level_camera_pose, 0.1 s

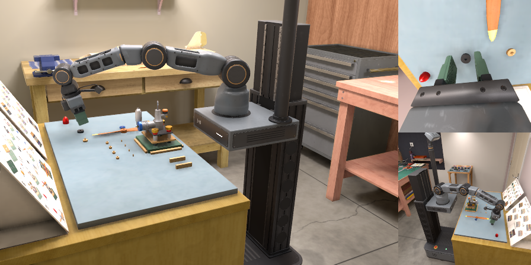R -447 480 1430, 24 96 11, 43 0 -90, 39. Base. Camera 550, 1 34 94, 100 -2 0
R388620608524596511543500410039 B500500500

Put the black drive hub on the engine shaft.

R388622608523597511543500410039
